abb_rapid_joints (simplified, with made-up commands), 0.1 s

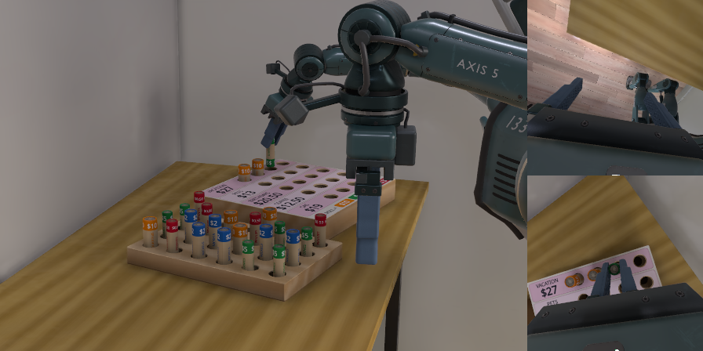R joints 115 71 -116 81 79 -68 -137, 546 -544 112, 41 -26 -88, -51 -86 1, 17. L joints 10 117 11 104 122 -102 18, 328 432 264, 0 0 -100, 0 -100 0, 110. Torso joints 259. Base. Camera 328 1312 583, 12 -95 -28, -99 -13 0
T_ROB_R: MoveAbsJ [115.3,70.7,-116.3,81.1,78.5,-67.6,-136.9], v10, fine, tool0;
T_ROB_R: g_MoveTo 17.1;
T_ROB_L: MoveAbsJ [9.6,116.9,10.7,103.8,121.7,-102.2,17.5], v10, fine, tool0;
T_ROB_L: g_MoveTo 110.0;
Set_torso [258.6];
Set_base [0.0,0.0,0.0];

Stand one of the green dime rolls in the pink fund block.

T_ROB_R: MoveAbsJ [112.9,71.0,-116.6,81.6,77.6,-65.1,-135.8], v150, fine, tool0;
T_ROB_R: g_MoveTo 0.0;
Set_base [-0.1,-0.1,0.0];
